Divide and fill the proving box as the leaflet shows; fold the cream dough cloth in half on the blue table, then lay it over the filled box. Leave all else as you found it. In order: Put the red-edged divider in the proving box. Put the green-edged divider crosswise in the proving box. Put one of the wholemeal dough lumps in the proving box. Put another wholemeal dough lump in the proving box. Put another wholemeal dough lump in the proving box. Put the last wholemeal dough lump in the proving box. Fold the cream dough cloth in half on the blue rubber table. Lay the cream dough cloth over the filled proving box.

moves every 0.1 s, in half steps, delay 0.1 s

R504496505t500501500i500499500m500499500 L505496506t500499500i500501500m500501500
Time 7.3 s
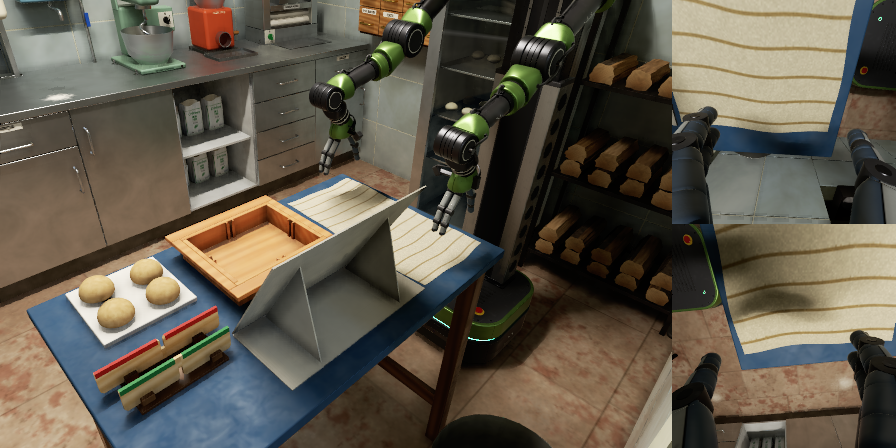C533 R509658586500600500428500431126t500425646i512574647m488574647e555572630 L583658508500600500572500569126t500575645i512426647m488426647e628566549

R494494492492500506500t500509500i500491500m500491500 L492492494494500508500t500491500i500509500m500509500
R475492474485500516500t500512500i500488500m500488500 L472490474483500517500t500488500i500512500m500512500
R462484459477494525500t500511500i500489500m500489500 L467482455474506528500t500489500i500511500m500511500
R459472448475484529500t500510499i500490499m500490499 L472468442466516531500t500489500i500511500m500511500
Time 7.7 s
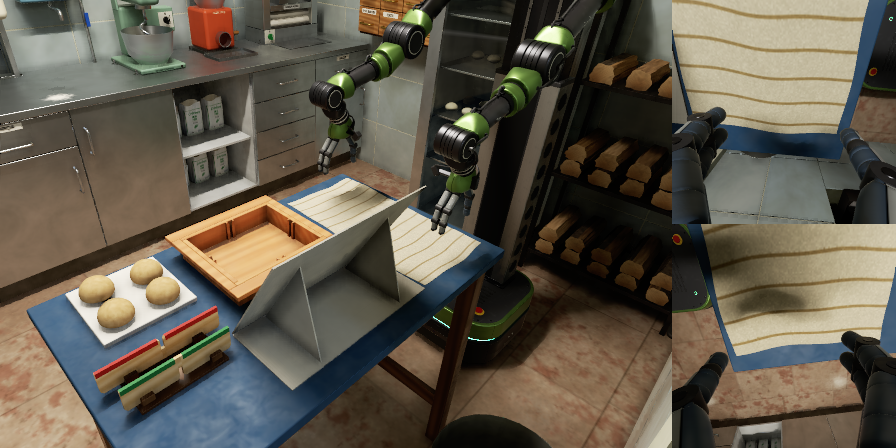C533 R506658583495600495428493431111t500435646i512563647m488563647e556573631 L580658505495600495572507569112t500565646i512436647m488436647e629568550

R463462447475474532500t500511500i500489500m500489500 L488458439462526532500t500489500i500511500m500511500
R480460454481458530500t500511500i500489500m500489500 L519458442463540524500t500489500i500511500m500511500
R497464463489442525500t500512500i500488500m500488500 L555464448463552513500t500489500i500511500m500511500
R518474474498432520500t500511500i500489500m500489500 L594474462468562496500t500489500i500511500m500511500
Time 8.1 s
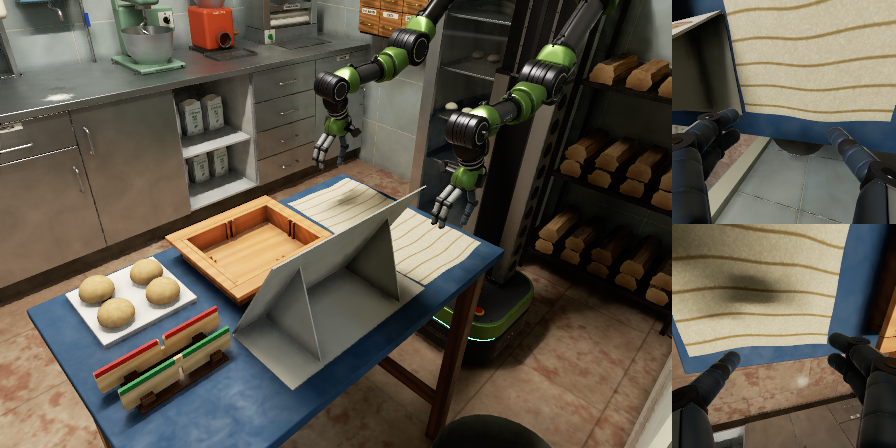C533 R500652574481596480444473422086t500448646i512551647m488551647e560579633 L578652494476595478579532552087t500553646i512449647m488449647e638582557

R532482486509426516500t500511500i500489500m500489500 L623482475473568484500t500489500i500511500m500511500
R543488495513424512500t500511500i500488500m500488500 L642488487480566473500t500489500i500511500m500511500
R551490501518422509500t500512500i500488500m500488500 L652490500487562466500t500489500i500512500m500512500
R559492510521420506500t500512500i500488500m500488500 L656492514493554464500t500488500i500512500m500512500
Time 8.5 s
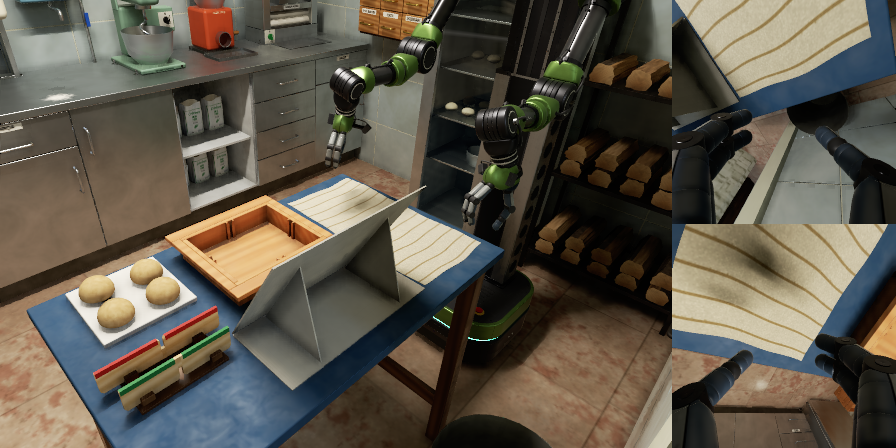C533 R505649571482595476484473405059t500461646i512537647m488537647e568585634 L598649489474593474594530514061t500539646i512461647m488461647e652595565

R565492515524420503500t500512500i500488500m500488500 L657492524500548463500t500488500i500512500m500512500
R576492522526418499500t500513500i500487500m500487500 L656494535507542465500t500494499i500505499m500505499
R583492527527418495500t500506498i500495499m500495499 L654494542513536468500i500502500m500502500
R590492531526418491500t500502500i500498500m500498500 L651496551516532473500t500494498i500504499m500504499
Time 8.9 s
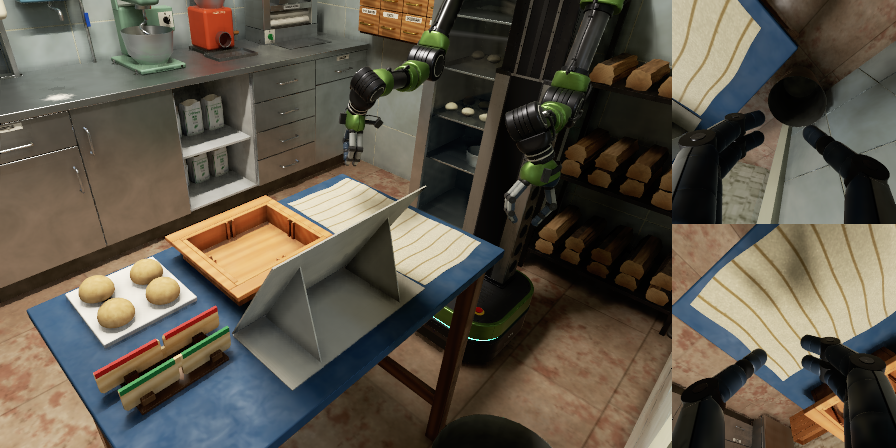C533 R516648573491598482530486406030t500476646i512523647m488523647e576591637 L624647493486597480599511487038t500528646i512473647m488473647e664604574

R591494533524418488500t500505499i500496499m500496499 L647498559521528475500t500483495i500513497m500513497
R582494525518418487500t500517494i500487496m500487496 L645500563523528481500t500500501i500501500m500501500
R567496514511418491500t500503500i500497500m500497500 L645500563524530485500t500491498i500508498m500508498
R552498500505416493500t500508497i500493498m500493498 L649500549519540489500t500507503i500496502m500496502
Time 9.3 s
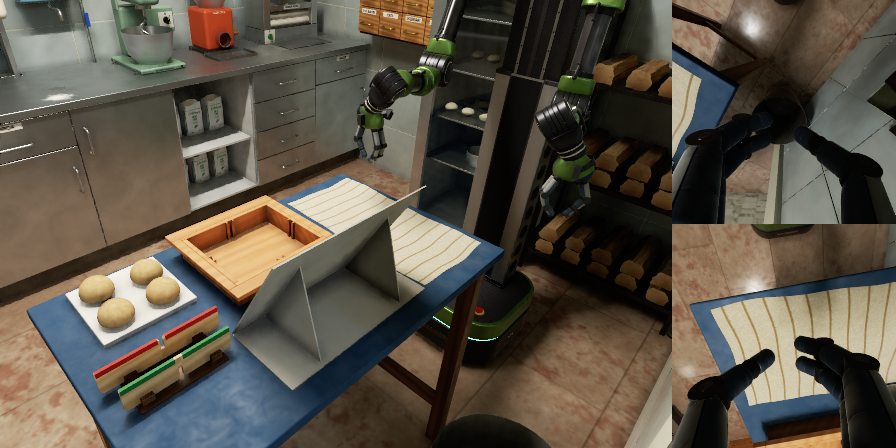C533 R531647578503600494570493429013t500486643i512516645m488516645e585598642 L649647503496600493596501471024t500520644i512479645m488479645e675609584

R546498492502416496500t500493503i500504502m500504502 L655500531512552492500
R543498489500416497500 L658500516505560496500
R543498489497416497500 L660498509500566497500i500498500m500498500
R543498489497416497500 L659498504499568498500t500501500
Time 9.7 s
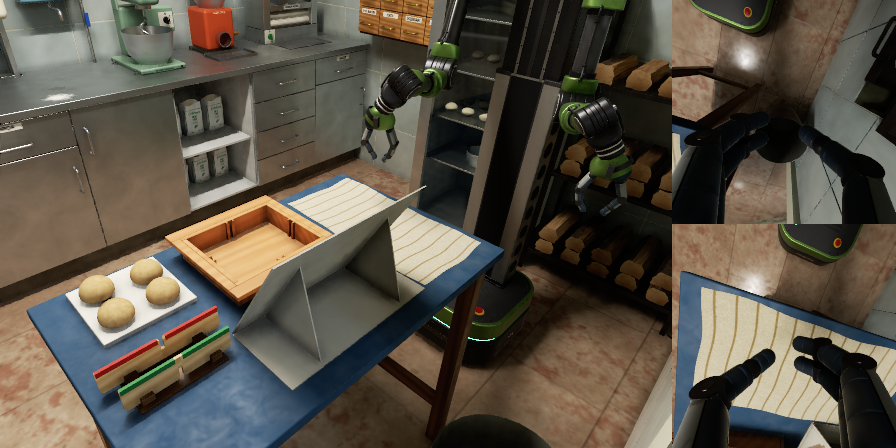C533 R539647577508600498595492469019t500482645i512518646m488518646e591602647 L674648508499600501583502444031t500524646i512477647m488477647e685611596

R541500489497414497500 L656498504497566497500
R541498489500416497500 L639498503497558497500
R541498489500416497500 L613498501496548498500
R542498488500416497500 L575498499496532498500
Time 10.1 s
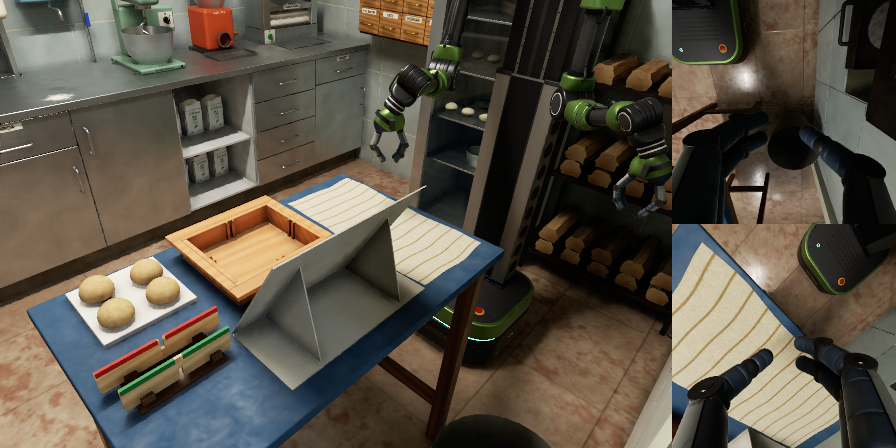C533 R546647575510599502598490518021t500480645i512519646m488519646e595605652 L699647508499600501558501418032t500525646i512476646m488476646e688612606

R539500488500418497500 L540498500
R535498489500428497500 L515498503499508498500
R529498494500442497500
R519498497499462498500
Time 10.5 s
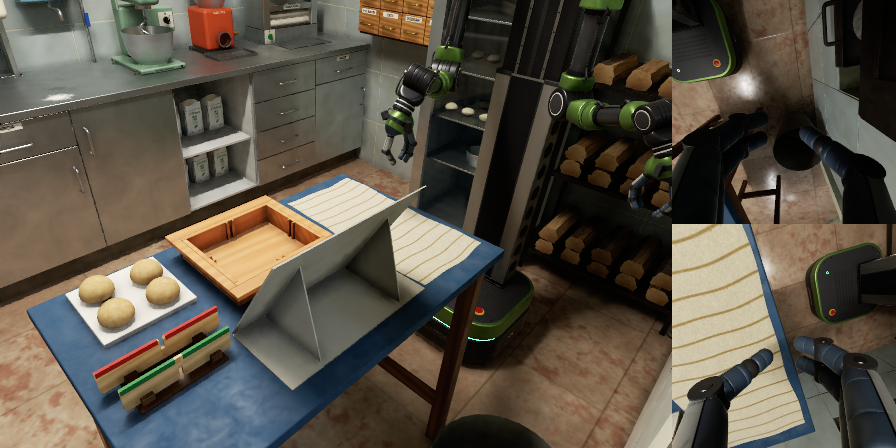C533 R553647572509599508580488559021t500480645i512519646m488519646e597606655 L706647508500600500548500412032t500525646i512476646m488476646e687612607

R508498501499480498500
hold
hold
hold
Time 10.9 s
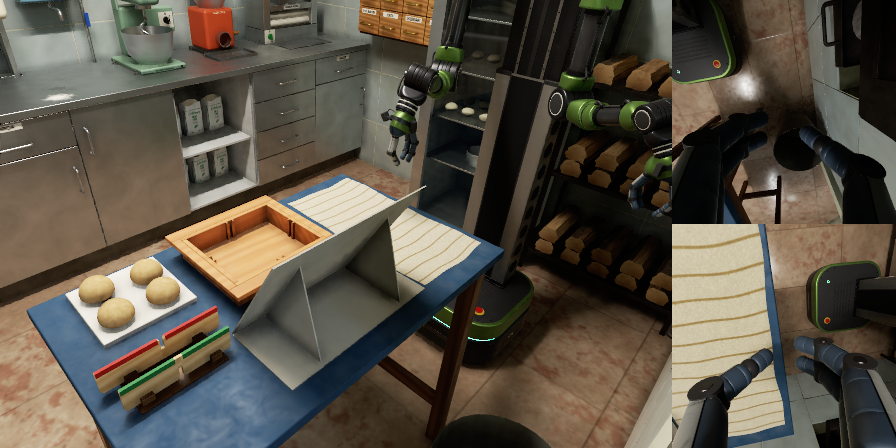C533 R554647572509599509572488569021t500480645i512519646m488519646e598607656 L706647508500600500548500412032t500525646i512476646m488476646e687612607

hold
hold
L500498503
R502498506 L500498506
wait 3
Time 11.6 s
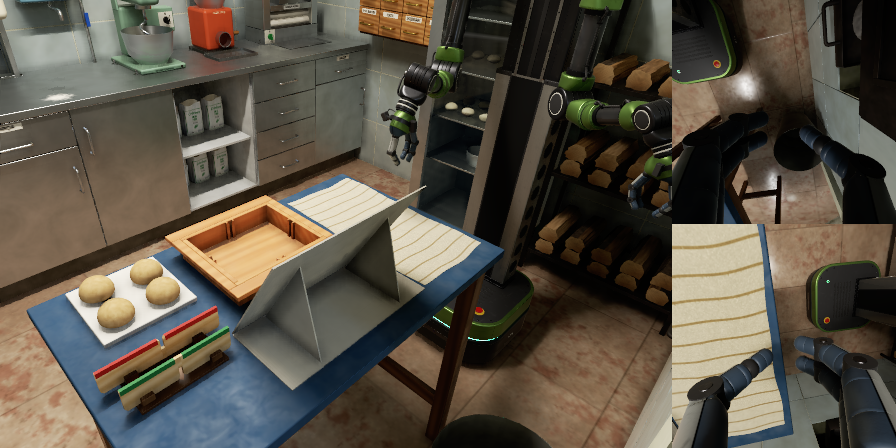C533 R554647572509599509572488568021t500480645i512519646m488519646e598607656 L706647508500600500548500412032t500525646i512476646m488476646e687612607

hold
B500499501
B501496503
B502490506
L498496504 B503483510
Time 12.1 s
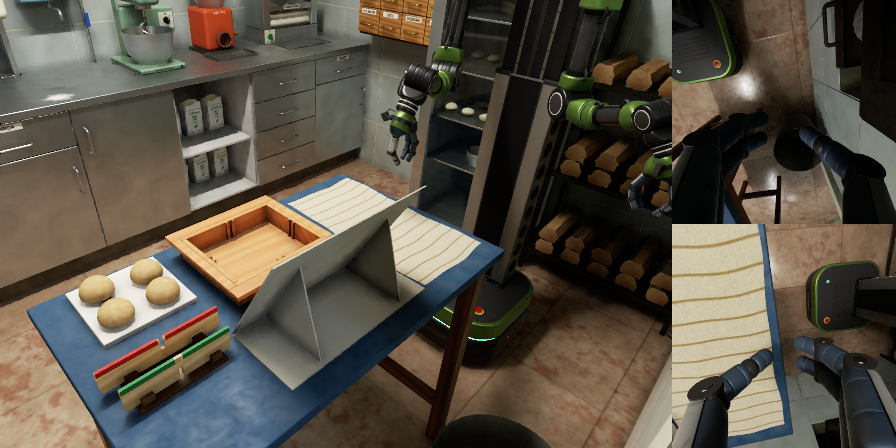C533 R554647572509599509571488569021t500480645i512519646m488519646e597607657 L707648509500600500549500413032t500525646i512476646m488476646e687612608

B505477514
B506471518
B507466522
B508461525
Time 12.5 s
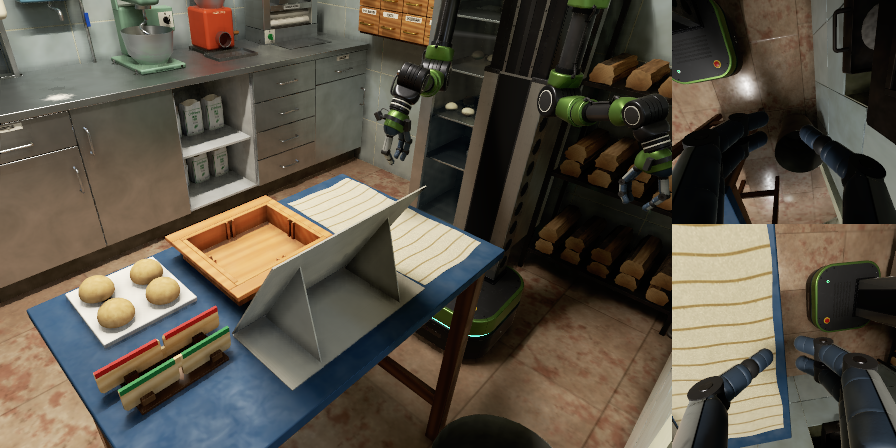C533 R549647574508599509568488572021t500480645i512519646m488519646e590607659 L704647518500600500553500415032t500525646i512476646m488476646e681612614

B510456528
B511451531
B511447534
B512443536
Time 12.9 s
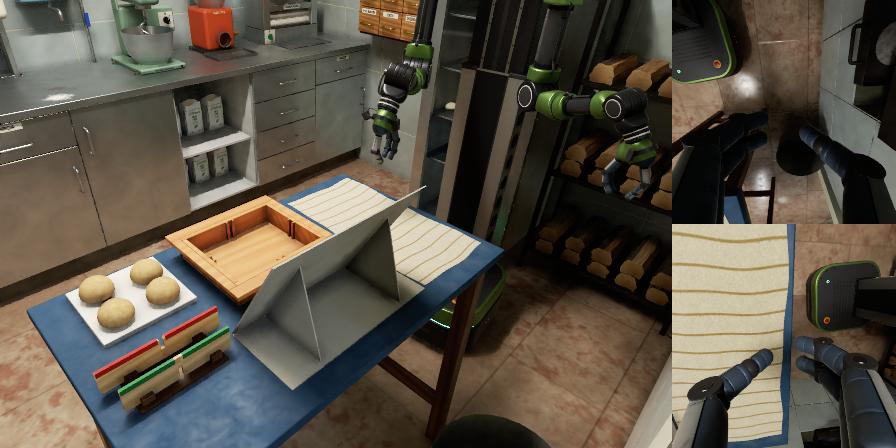C533 R540647575507599510561488578021t500480645i512519646m488519646e573607663 L699647533500600500560500420032t500525646i512476646m488476646e668612626

B514439538
B515436540
B515434542
B515432544
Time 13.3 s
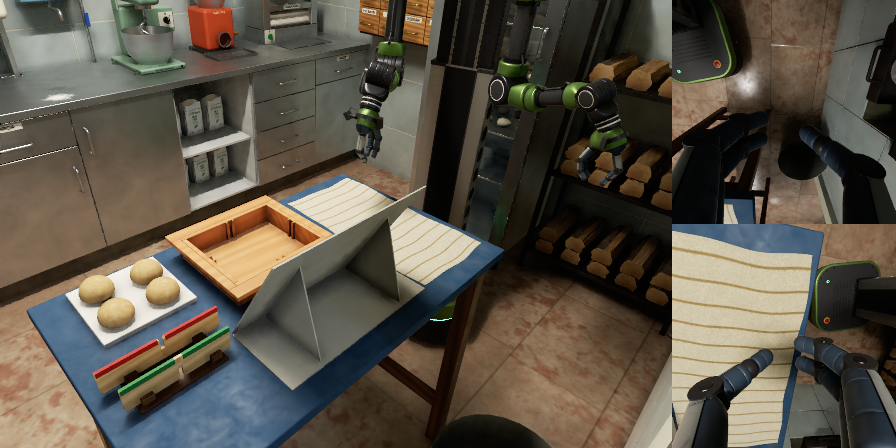C533 R527647575506599511552488585021t500480645i512519646m488519646e551607667 L690647553500600500569500428032t500525646i512476646m488476646e649612641

B516431545
B516430545
B516429545
B516428545
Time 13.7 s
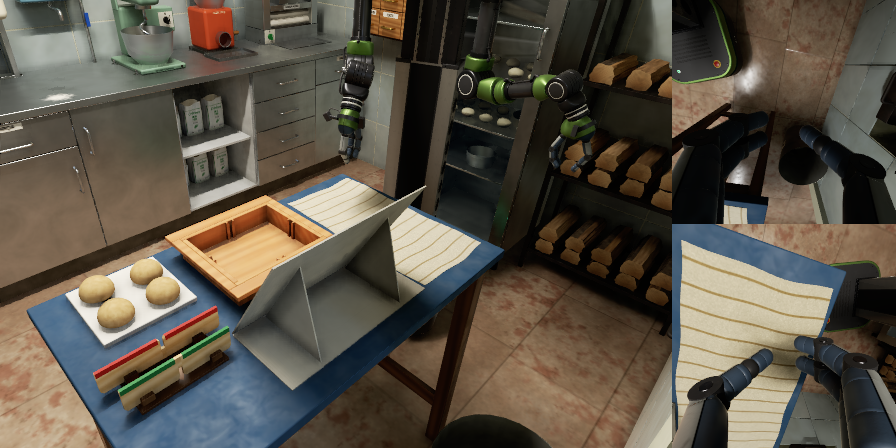C533 R513647574505599511540488591021t500480645i512519646m488519646e524607668 L678647574500600500578500438032t500525646i512476646m488476646e625612656

B517429545
L498498501 B516431544
B516432543
B515434542
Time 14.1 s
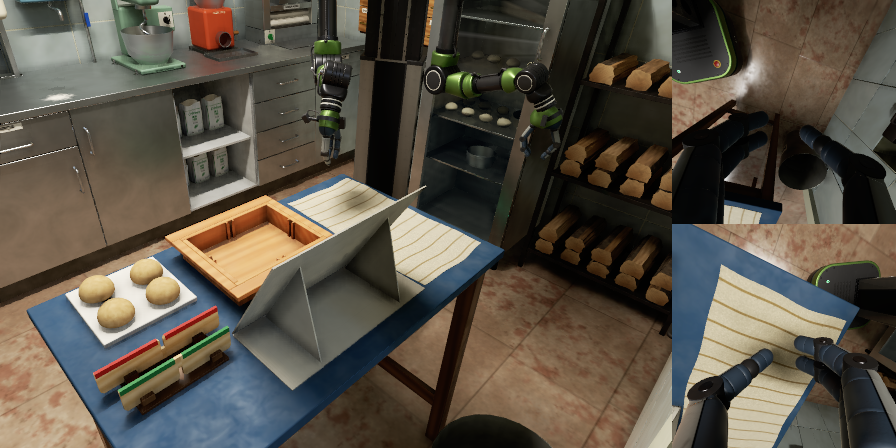C533 R498647571503599512527488595021t500480645i512519646m488519646e497607665 L662647593500600500586500449032t500525646i512476646m488476646e599612667

B514437540
B513440538
B513443536
B512447534
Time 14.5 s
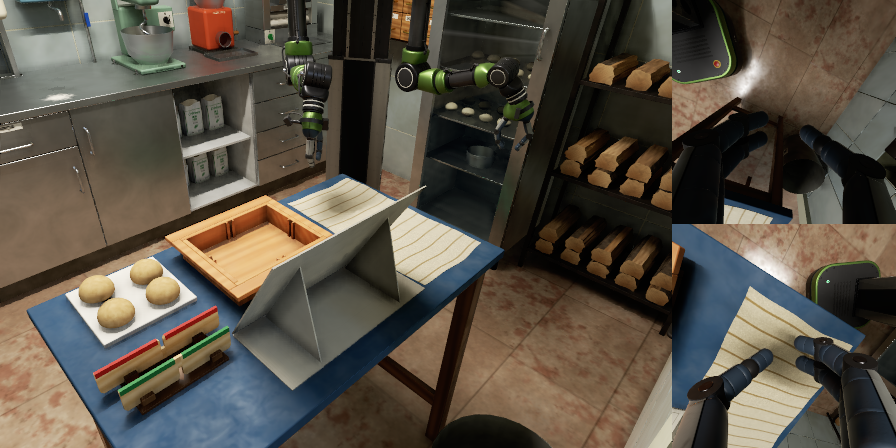C533 R486647566502599512515488598021t500480645i512519646m488519646e473607660 L646647608500600500591500460032t500525646i512476646m488476646e574612674

B510452531
B509457528
B508462524
B507467521
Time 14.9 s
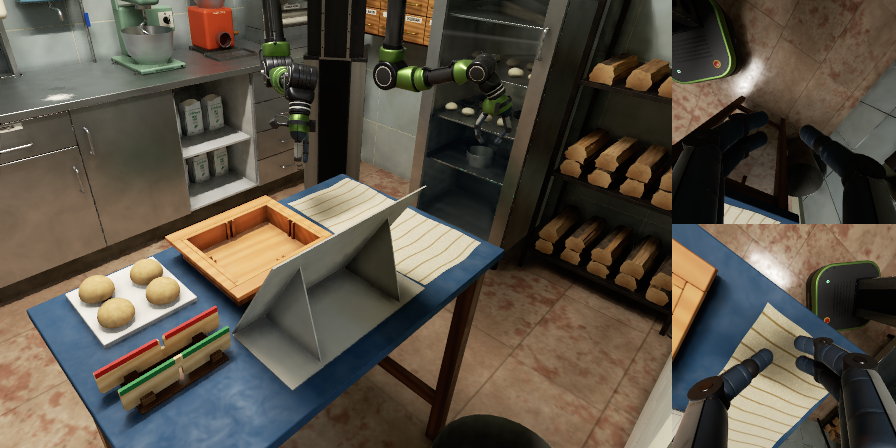C533 R478647562501599512506488599021t500480645i512519646m488519646e455607654 L633647618500600500595500468032t500525646i512476646m488476646e554612677

B506472518
B505478514
B503484510
B502490506
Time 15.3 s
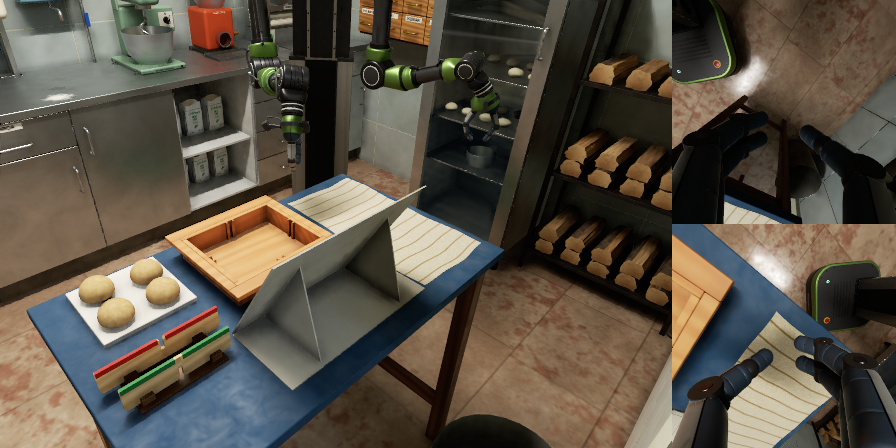C533 R473647559500599512501488599021t500480645i512519646m488519646e445607649 L625647622500600500596500473032t500525646i512476646m488476646e543612678

hold
B501497502
B503494503
B505490505
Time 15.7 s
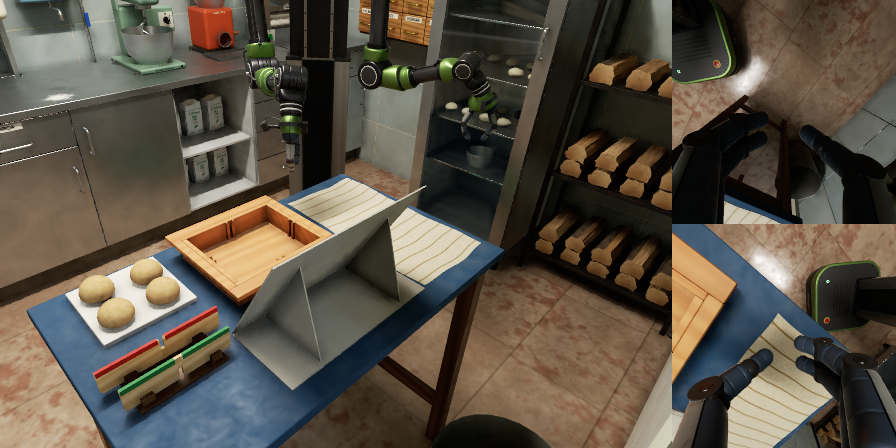C533 R473647558500599512500488599021t500480645i512519646m488519646e443607648 L624647624500600500597500474032t500525646i512476646m488476646e540612678

B507485507
B509480510
B512476512
B514473514
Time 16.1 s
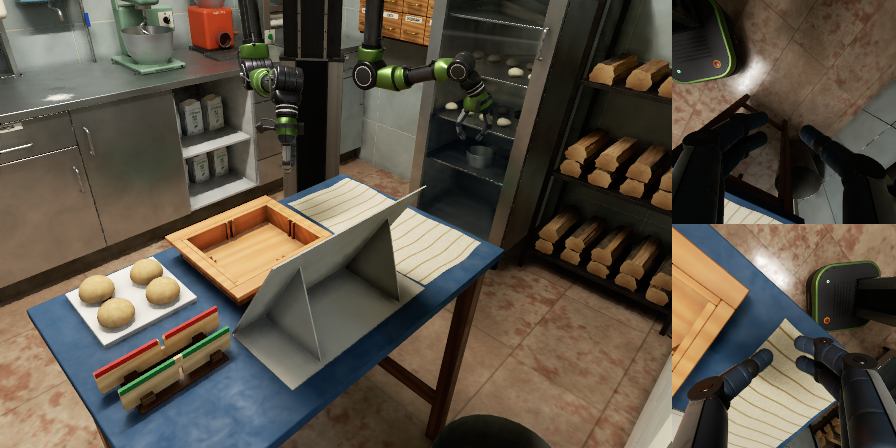C533 R469647554500599512498488599021t500480645i512519646m488519646e437607644 L619647623500600500597500476032t500525646i512476646m488476646e534612676

B516469516
B518465519
B520461520
B521458522
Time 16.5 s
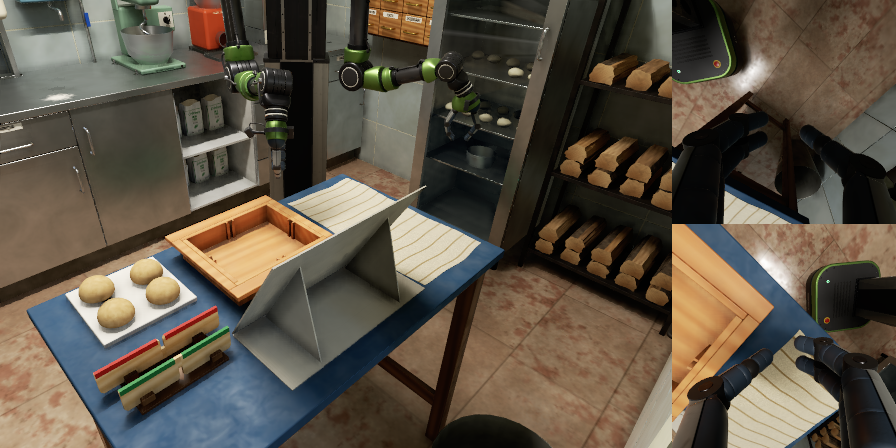C533 R463647546499599512493488599021t500480645i512519646m488519646e427607635 L609647623500600500598500481032t500525646i512476646m488476646e522612672

B523455523
B525452525
B526448527
B527446528
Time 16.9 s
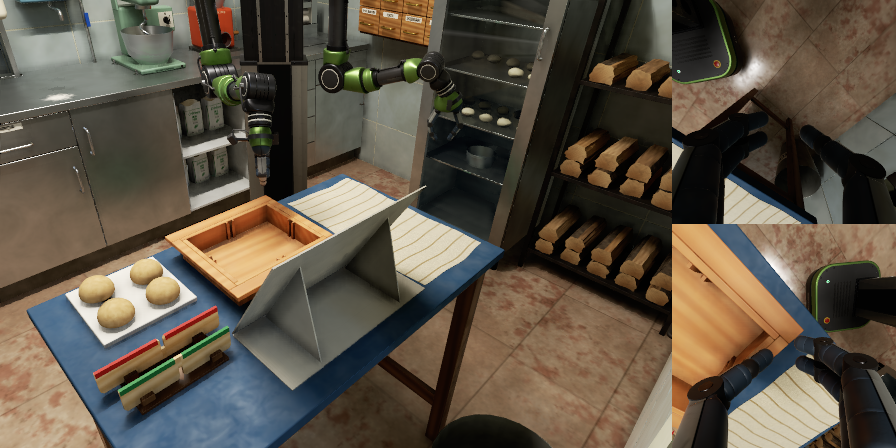C533 R453647534498599512486488598021t500480645i512519646m488519646e412607620 L593647621500600500599500489032t500525646i512476646m488476646e504612664

B529444529
B531442531
B532439532
B532438532
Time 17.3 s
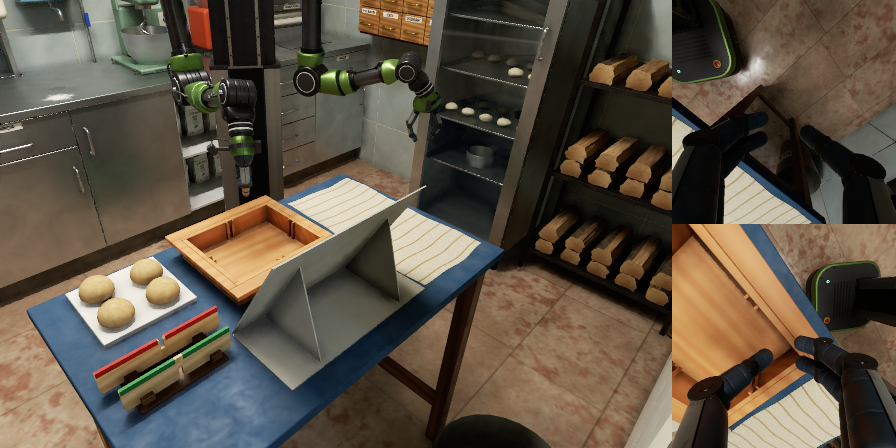C533 R444647519497599512477488596021t500480645i512519646m488519646e395607601 L575647618500600500600500498032t500525646i512476646m488476646e483612652

B533437533
B534435534
B534434534
B534434534
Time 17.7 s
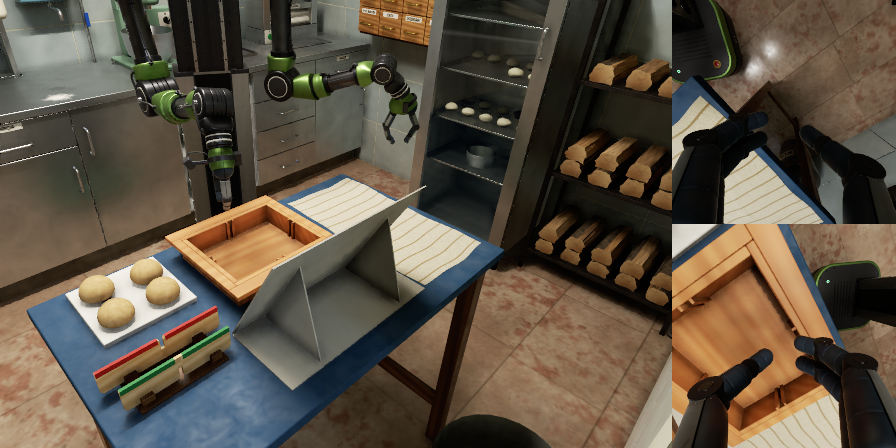C533 R434647500496599512467488594021t500480645i512519646m488519646e378607577 L555647612500600500600500508032t500525646i512476646m488476646e460612637

B535434534
B535434535
B534434535
B534435534
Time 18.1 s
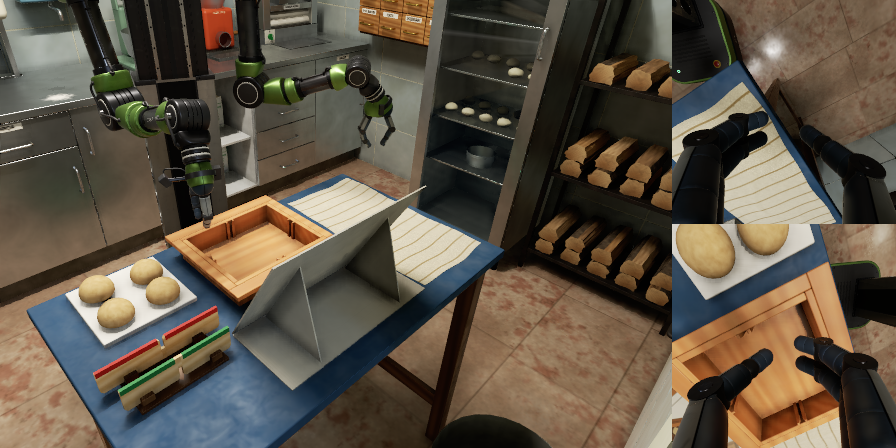C533 R426647479495599511457488590021t500480645i512519646m488519646e362607550 L535647604500600500598500518032t500525646i512476646m488476646e438612619

B534436533
B533437533
B532438533
B531439532
